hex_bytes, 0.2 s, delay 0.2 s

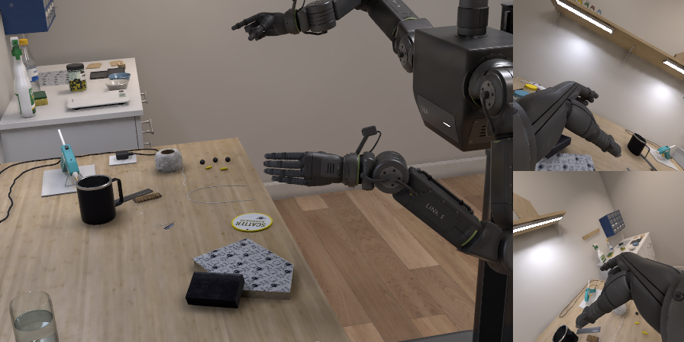R -50 310 1752, -86 33 -38, -44 -12 89, 61, tips 13 -11 103, 13 89 104, 5 36 63, -9 34 56, -18 33 50. L 35 475 1255, -73 18 66, 68 32 66, 81, tips 13 10 103, 18 -89 104, 3 -89 105, -11 -90 102, -24 -88 86. Camera 728, -2 37 93, 100 5 0

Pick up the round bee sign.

650A3386A7C0912CA03F3800800800800800800800800800800800800800800800802802804800800800000800800800800800800800800800800800800800800800
